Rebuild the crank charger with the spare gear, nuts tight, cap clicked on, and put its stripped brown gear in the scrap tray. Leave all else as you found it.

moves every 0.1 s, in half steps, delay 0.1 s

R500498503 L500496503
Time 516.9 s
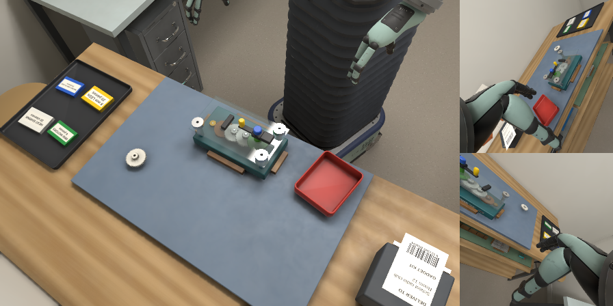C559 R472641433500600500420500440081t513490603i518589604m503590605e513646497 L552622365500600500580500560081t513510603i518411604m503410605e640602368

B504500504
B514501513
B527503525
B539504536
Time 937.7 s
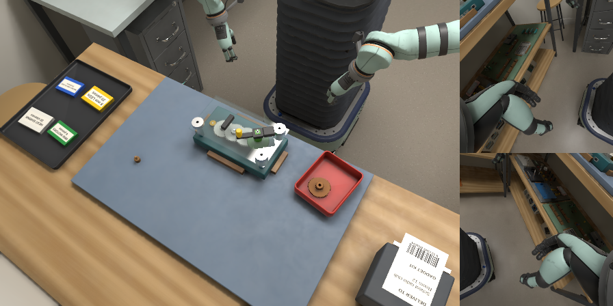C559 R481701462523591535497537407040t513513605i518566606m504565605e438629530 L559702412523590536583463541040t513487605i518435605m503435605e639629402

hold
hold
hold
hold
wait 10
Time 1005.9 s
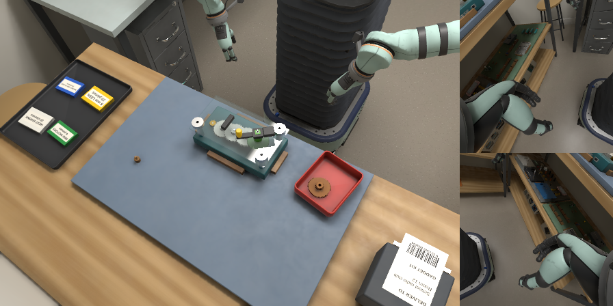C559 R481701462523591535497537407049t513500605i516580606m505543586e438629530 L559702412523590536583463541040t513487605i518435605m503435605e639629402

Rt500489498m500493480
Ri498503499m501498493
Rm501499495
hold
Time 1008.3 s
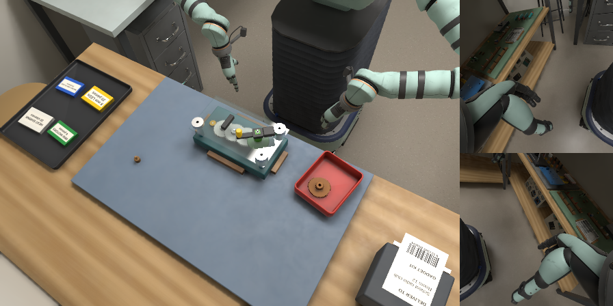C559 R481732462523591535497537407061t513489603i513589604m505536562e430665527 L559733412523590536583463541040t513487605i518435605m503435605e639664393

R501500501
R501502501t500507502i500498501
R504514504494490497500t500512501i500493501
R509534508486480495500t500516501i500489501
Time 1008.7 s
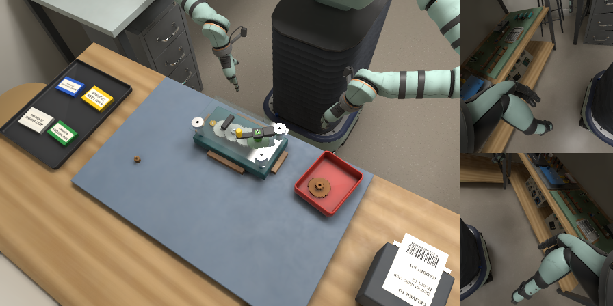C559 R481734462523591535501535406055t513494605i513586605m505536562e430666528 L559733412523590536583462541040t513487605i518435605m503435605e639664393

R513560512484478493500i500488501
R516580515484478493500t500510500i500488500
R519592518483476492500t500512500i500488500
R520596519484476491500t500513500i500489500
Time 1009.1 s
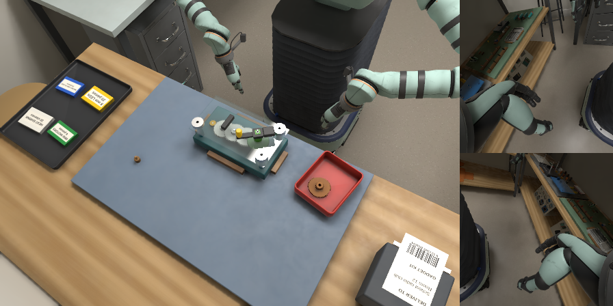C559 R484748464522593528517525405035t513507605i513573605m505536562e435674532 L559733412523590536583462541040t513487605i518435605m503435605e639664393

R519596518484478491500t500511500i500488500
R520596516484478491500t500499500i500498500
R522596518485476489500t500503499i500494499m500500499
R522592518487476488500t500501500i500496500m500501500
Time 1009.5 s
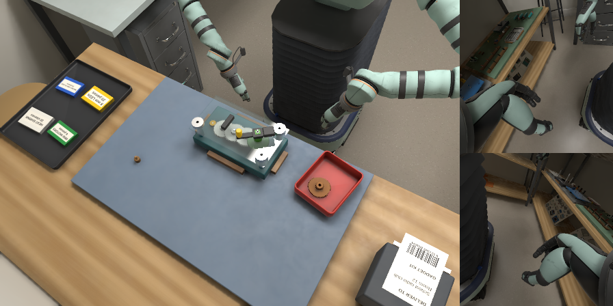C559 R490773468526594521538511408021t513516605i513563605m505536562e439683528 L559733412523590536583462541040t513487605i518435605m503435605e639664393

R515578514488480492500t500504500e517528444
R507562510490484496500t500499500i500501500m500500501e542552501
R513554509491486495500t500505499i500496499m500500499e561564532
R516552512494492495500t500501500i500499500m500500501e559558525
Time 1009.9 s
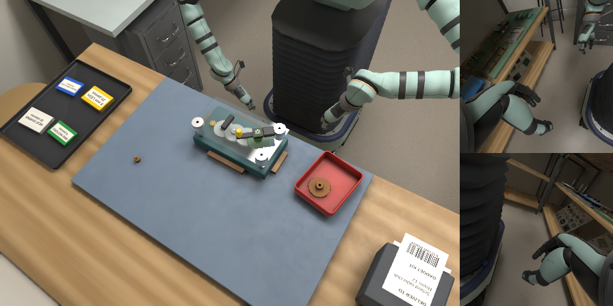C559 R493789470529594518550501414017t513519604i513559605m505537562e447693525 L559733412523590536583462541040t513487605i518435605m503435605e639664393

R520550513t500502500i500498500m499500500
R523548513t500505499i500495499m500500499
R523548513t501510498i501490498m500500497
R525548515t500501500i499500500m500500501
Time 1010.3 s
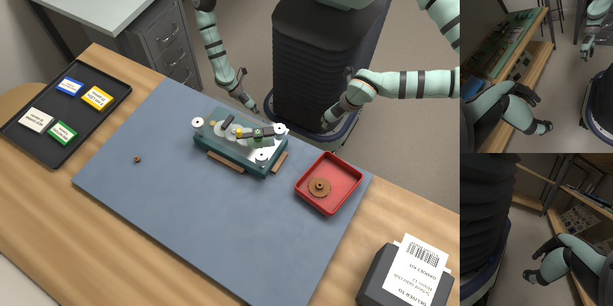C559 R497801473531593518551500414009t513524604i513553604m505537561e459703526 L559733412523590536583462541040t513487605i518435605m503435605e639664393

R526546513t500497501i500504501
R524546512i499506501m500500502
R523546513
R520540511
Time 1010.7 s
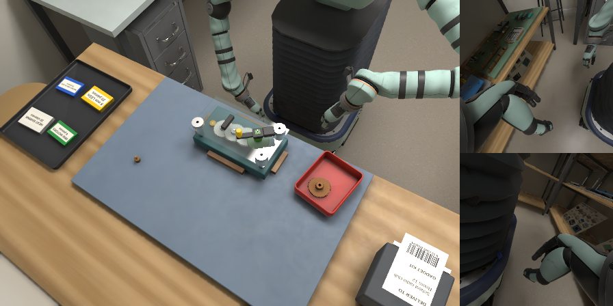C559 R503812476531594518551500414013t513522604i513557605m505537563e472710524 L559733412523590536583462541040t513487605i518435605m503435605e639664393

R516530509
R509514505
R503502503
hold
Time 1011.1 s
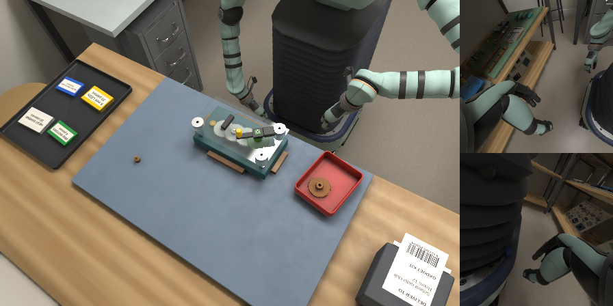C559 R505816477530594518551500414013t513521605i513557605m505537563e477712522 L559733412523590536583462541040t513487605i518435605m503435605e639664393

hold
hold
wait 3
R499496499
hold
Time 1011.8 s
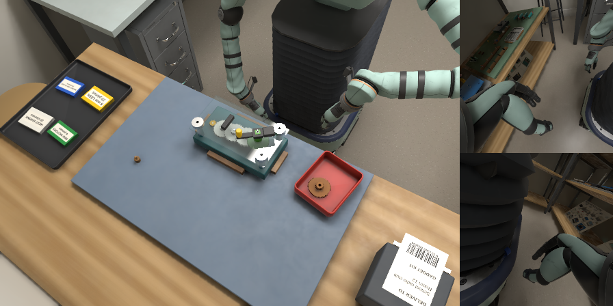C559 R505816477530594518551500414013t513521605i513557605m505537563e477712522 L559733412523590536583462541040t513487605i518435605m503435605e639664393

hold
R501498501
hold
hold
hold
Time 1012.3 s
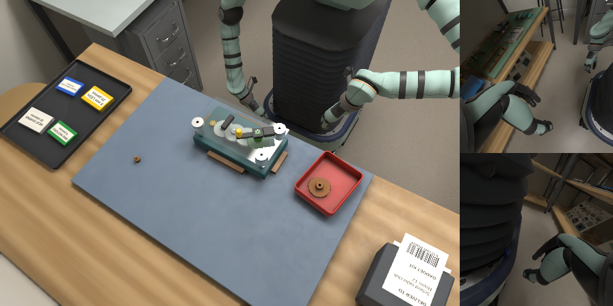C559 R505816477530594518551500414013t513521605i513557605m505537563e477712522 L559733412523590536583462541040t513487605i518435605m503435605e639664393

hold
hold
hold
hold
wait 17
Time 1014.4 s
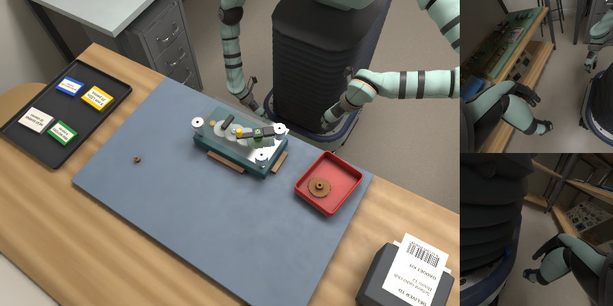C559 R505816477530594518551500414013t513521605i513557605m505537563e477712522 L559733412523590536583462541040t513487605i518435605m503435605e639664393

hold
hold
hold
hold
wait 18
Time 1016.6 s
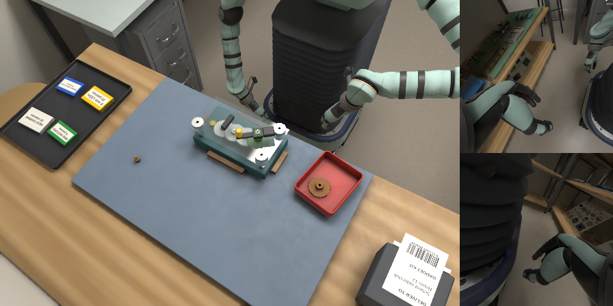C559 R505816477530594518551500414013t513521605i513557605m505537563e477712522 L559733412523590536583462541040t513487605i518435605m503435605e639664393

hold
hold
hold
hold
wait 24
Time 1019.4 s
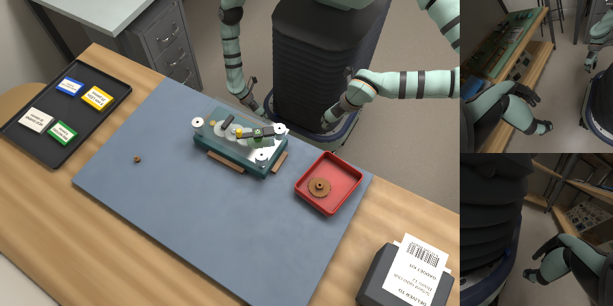C559 R505816477530594518551500414013t513521605i513557605m505537563e477712522 L559733412523590536583462541040t513487605i518435605m503435605e639664393

hold
hold
hold
hold
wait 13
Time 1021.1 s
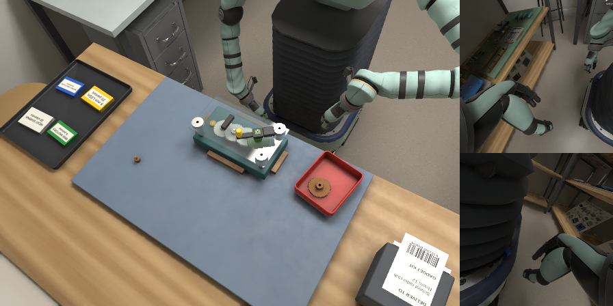C559 R505816477530594518551500414013t513521605i513557605m505537563e477712522 L559733412523590536583462541040t513487605i518435605m503435605e639664393

hold
hold
hold
hold
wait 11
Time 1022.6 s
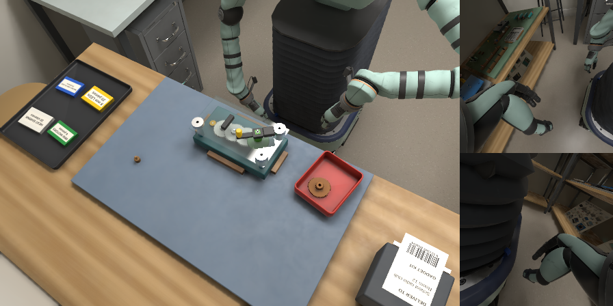C559 R505816477530594518551500414013t513521605i513557605m505537563e477712522 L559733412523590536583462541040t513487605i518435605m503435605e639664393

hold
hold
hold
hold
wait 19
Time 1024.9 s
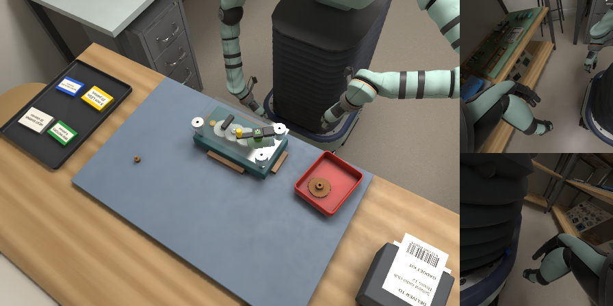C559 R505816477530594518551500414013t513521605i513557605m505537563e477712522 L559733412523590536583462541040t513487605i518435605m503435605e639664393

hold
hold
hold
hold
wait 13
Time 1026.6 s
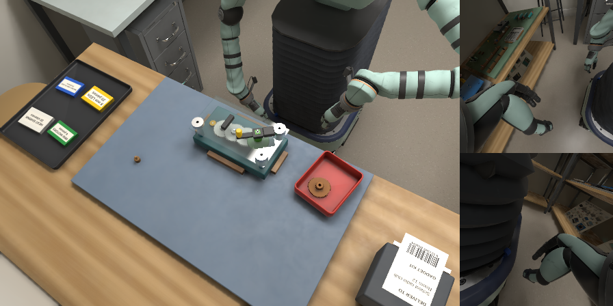C559 R505816477530594518551500414013t513521605i513557605m505537563e477712522 L559733412523590536583462541040t513487605i518435605m503435605e639664393

hold
hold
hold
hold
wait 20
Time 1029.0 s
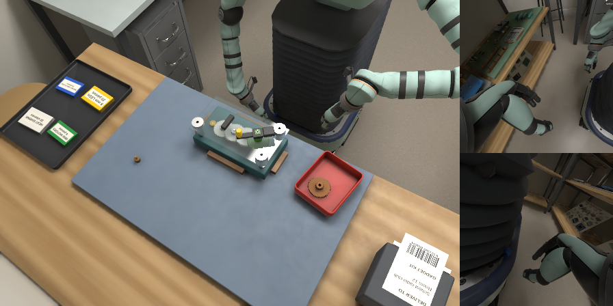C559 R505816477530594518551500414013t513521605i513557605m505537563e477712522 L559733412523590536583462541040t513487605i518435605m503435605e639664393

hold
hold
hold
hold
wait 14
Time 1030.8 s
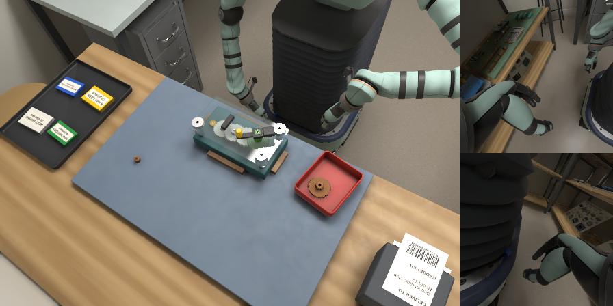C559 R505816477530594518551500414013t513521605i513557605m505537563e477712522 L559733412523590536583462541040t513487605i518435605m503435605e639664393

hold
hold
hold
hold
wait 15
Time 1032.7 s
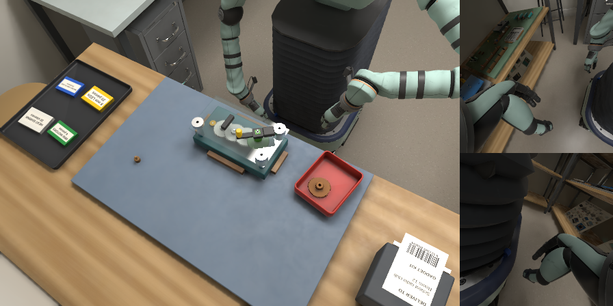C559 R505816477530594518551500414013t513521605i513557605m505537563e477712522 L559733412523590536583462541040t513487605i518435605m503435605e639664393

hold
hold
hold
hold
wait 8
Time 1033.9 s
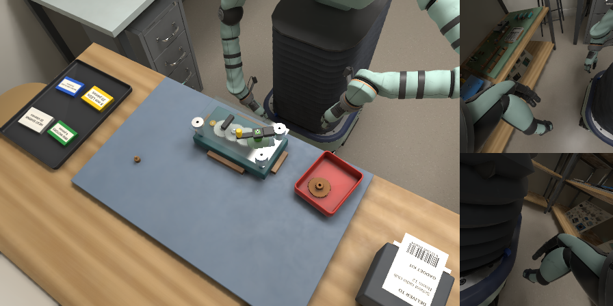C559 R505816477530594518551500414013t513521605i513557605m505537563e477712522 L559733412523590536583462541040t513487605i518435605m503435605e639664393

hold
hold
hold
hold
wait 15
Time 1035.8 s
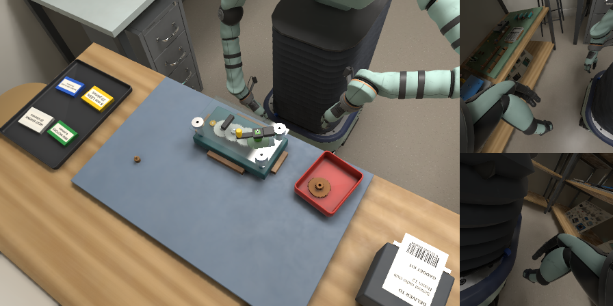C559 R505816477530594518551500414013t513521605i513557605m505537563e477712522 L559733412523590536583462541040t513487605i518435605m503435605e639664393

hold
hold
hold
hold
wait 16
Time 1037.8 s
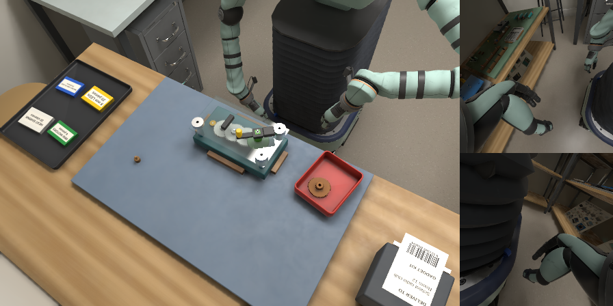C559 R505816477530594518551500414013t513521605i513557605m505537563e477712522 L559733412523590536583462541040t513487605i518435605m503435605e639664393

hold
hold
hold
hold
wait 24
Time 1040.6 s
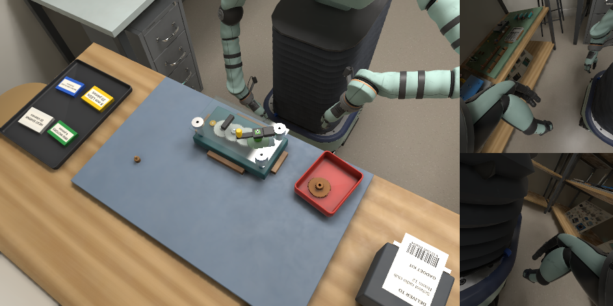C559 R505816477530594518551500414013t513521605i513557605m505537563e477712522 L559733412523590536583462541040t513487605i518435605m503435605e639664393

hold
hold
hold
hold
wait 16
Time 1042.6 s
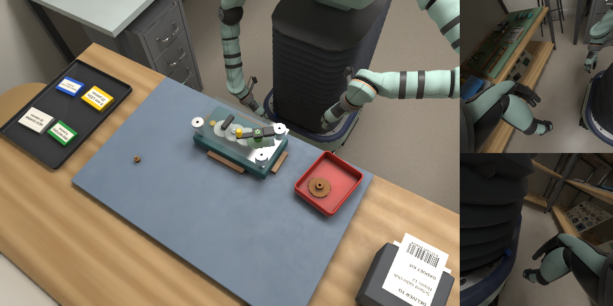C559 R505816477530594518551500414013t513521605i513557605m505537563e477712522 L559733412523590536583462541040t513487605i518435605m503435605e639664393

hold
hold
hold
hold
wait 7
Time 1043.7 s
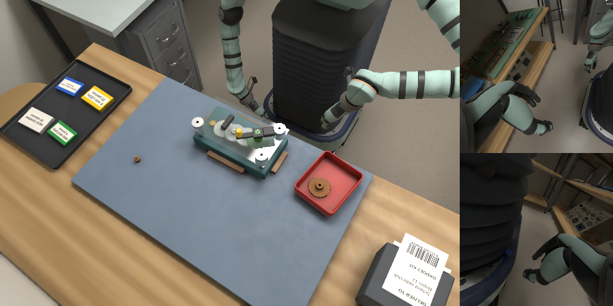C559 R505816477530594518551500414013t513521605i513557605m505537563e477712522 L559733412523590536583462541040t513487605i518435605m503435605e639664393

hold
hold
hold
hold
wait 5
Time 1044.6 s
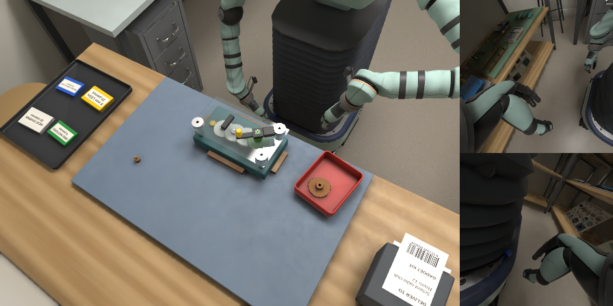C559 R505816477530594518551500414013t513521605i513557605m505537563e477712522 L559733412523590536583462541040t513487605i518435605m503435605e639664393

hold
hold
hold
hold
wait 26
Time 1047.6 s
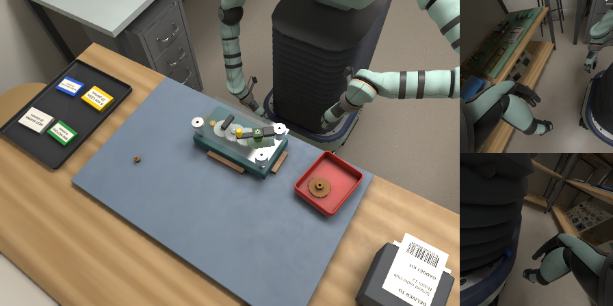C559 R505816477530594518551500414013t513521605i513557605m505537563e477712522 L559733412523590536583462541040t513487605i518435605m503435605e639664393

hold
hold
hold
hold
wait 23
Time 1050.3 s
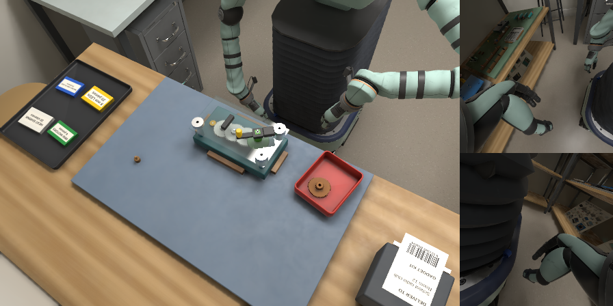C559 R505816477530594518551500414013t513521605i513557605m505537563e477712522 L559733412523590536583462541040t513487605i518435605m503435605e639664393

hold
hold
hold
hold
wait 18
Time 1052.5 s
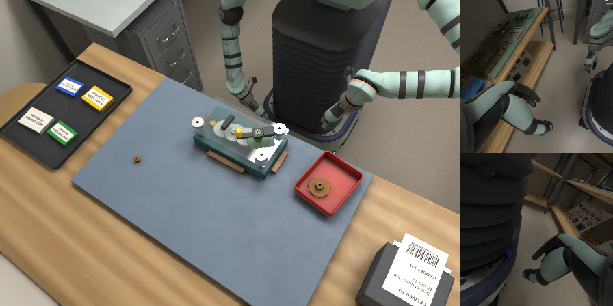C559 R505816477530594518551500414013t513521605i513557605m505537563e477712522 L559733412523590536583462541040t513487605i518435605m503435605e639664393

hold
hold
hold
hold
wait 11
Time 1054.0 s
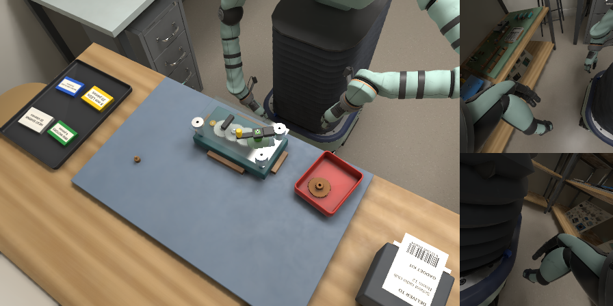C559 R505816477530594518551500414013t513521605i513557605m505537563e477712522 L559733412523590536583462541040t513487605i518435605m503435605e639664393

hold
hold
hold
hold
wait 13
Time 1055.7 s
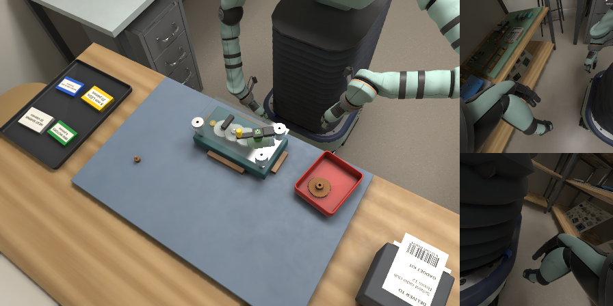C559 R505816477530594518551500414013t513521605i513557605m505537563e477712522 L559733412523590536583462541040t513487605i518435605m503435605e639664393

hold
hold
hold
hold
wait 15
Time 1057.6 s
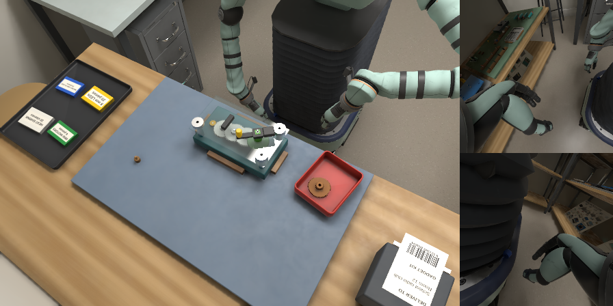C559 R505816477530594518551500414013t513521605i513557605m505537563e477712522 L559733412523590536583462541040t513487605i518435605m503435605e639664393

hold
hold
hold
hold
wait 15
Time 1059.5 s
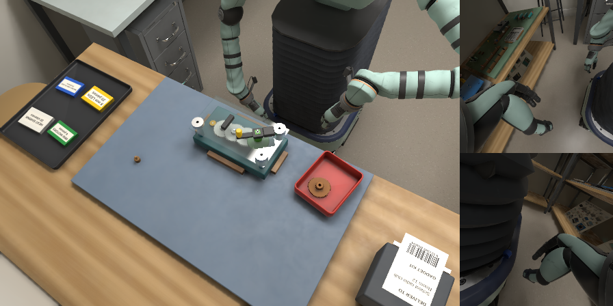C559 R505816477530594518551500414013t513521605i513557605m505537563e477712522 L559733412523590536583462541040t513487605i518435605m503435605e639664393

hold
hold
hold
hold
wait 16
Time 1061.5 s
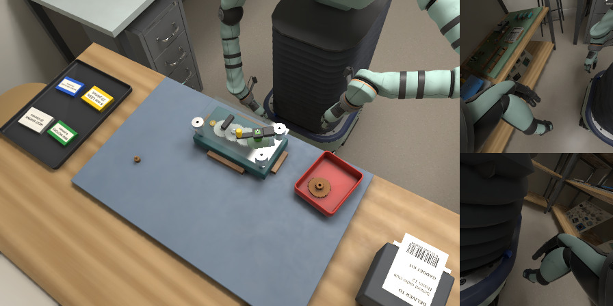C559 R505816477530594518551500414013t513521605i513557605m505537563e477712522 L559733412523590536583462541040t513487605i518435605m503435605e639664393

hold
hold
hold
hold
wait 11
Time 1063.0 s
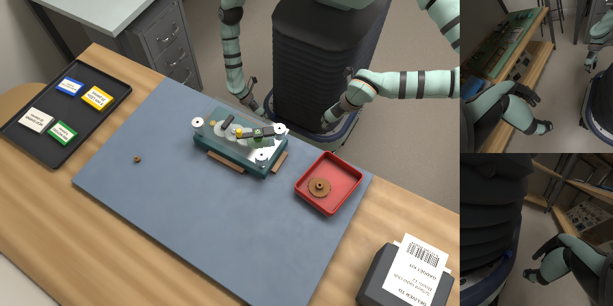C559 R505816477530594518551500414013t513521605i513557605m505537563e477712522 L559733412523590536583462541040t513487605i518435605m503435605e639664393

hold
hold
hold
hold
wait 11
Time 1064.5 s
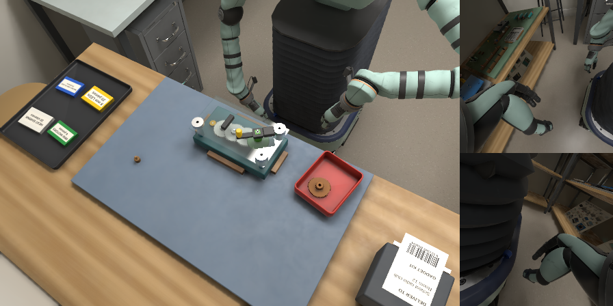C559 R505816477530594518551500414013t513521605i513557605m505537563e477712522 L559733412523590536583462541040t513487605i518435605m503435605e639664393

hold
hold
hold
hold
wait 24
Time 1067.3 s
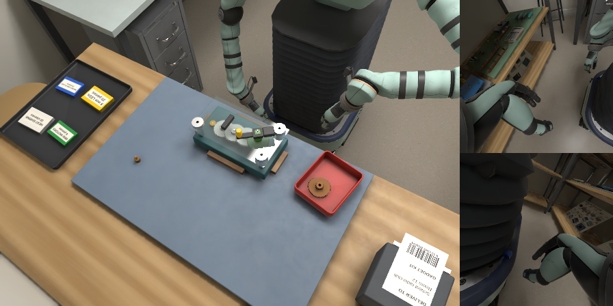C559 R505816477530594518551500414013t513521605i513557605m505537563e477712522 L559733412523590536583462541040t513487605i518435605m503435605e639664393

hold
hold
hold
hold
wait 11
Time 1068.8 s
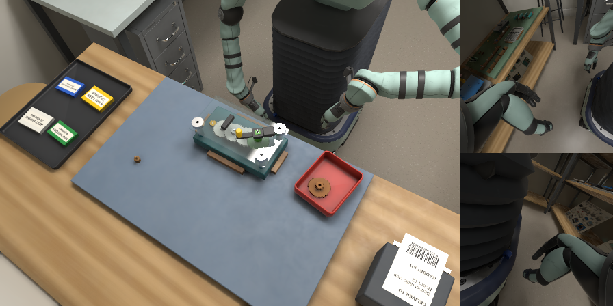C559 R505816477530594518551500414013t513521605i513557605m505537563e477712522 L559733412523590536583462541040t513487605i518435605m503435605e639664393

hold
hold
hold
hold
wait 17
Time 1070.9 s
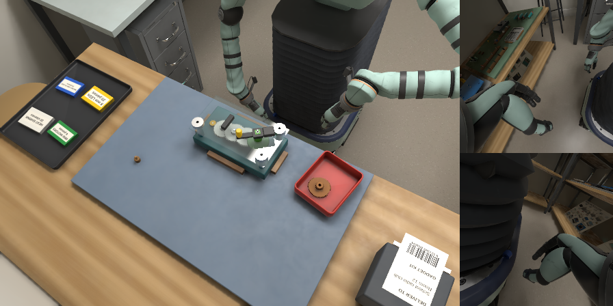C559 R505816477530594518551500414013t513521605i513557605m505537563e477712522 L559733412523590536583462541040t513487605i518435605m503435605e639664393

hold
hold
hold
hold
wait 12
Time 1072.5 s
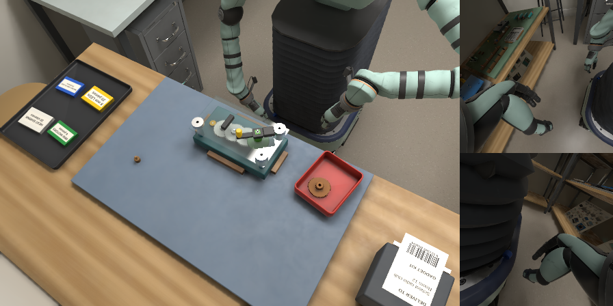C559 R505816477530594518551500414013t513521605i513557605m505537563e477712522 L559733412523590536583462541040t513487605i518435605m503435605e639664393

hold
hold
hold
hold
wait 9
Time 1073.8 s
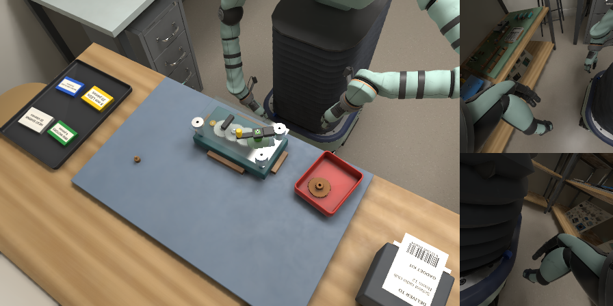C559 R505816477530594518551500414013t513521605i513557605m505537563e477712522 L559733412523590536583462541040t513487605i518435605m503435605e639664393

hold
hold
hold
hold
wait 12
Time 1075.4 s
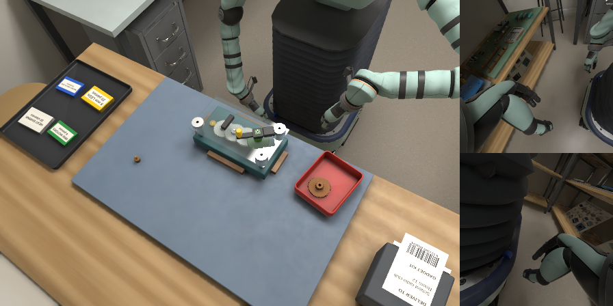C559 R505816477530594518551500414013t513521605i513557605m505537563e477712522 L559733412523590536583462541040t513487605i518435605m503435605e639664393

hold
hold
hold
hold
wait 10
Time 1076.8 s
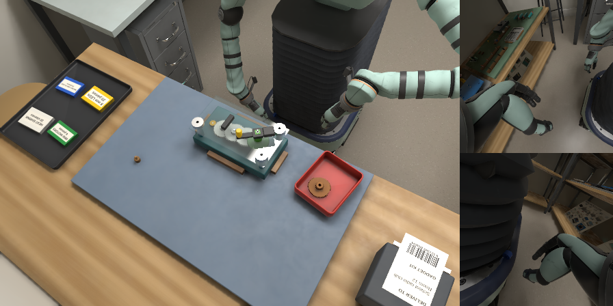C559 R505816477530594518551500414013t513521605i513557605m505537563e477712522 L559733412523590536583462541040t513487605i518435605m503435605e639664393

hold
hold
hold
hold
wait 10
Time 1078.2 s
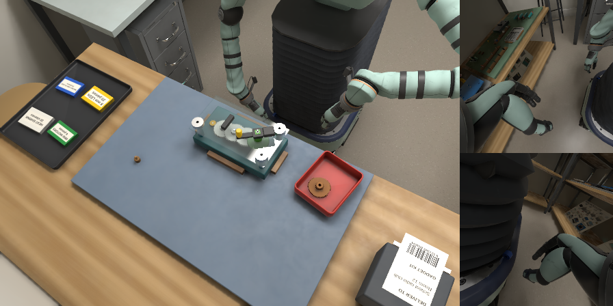C559 R505816477530594518551500414013t513521605i513557605m505537563e477712522 L559733412523590536583462541040t513487605i518435605m503435605e639664393

hold
hold
hold
hold
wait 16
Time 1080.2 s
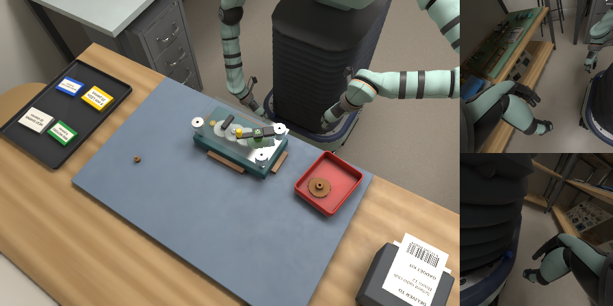C559 R505816477530594518551500414013t513521605i513557605m505537563e477712522 L559733412523590536583462541040t513487605i518435605m503435605e639664393

hold
hold
hold
hold
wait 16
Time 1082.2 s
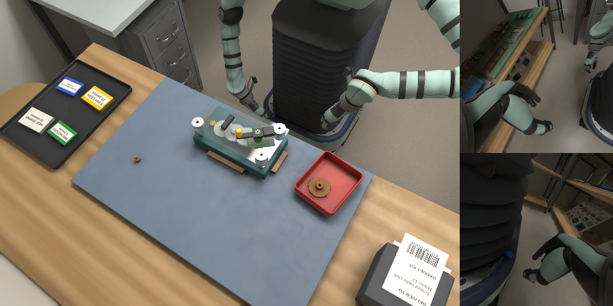C559 R505816477530594518551500414013t513521605i513557605m505537563e477712522 L559733412523590536583462541040t513487605i518435605m503435605e639664393

hold
hold
hold
hold
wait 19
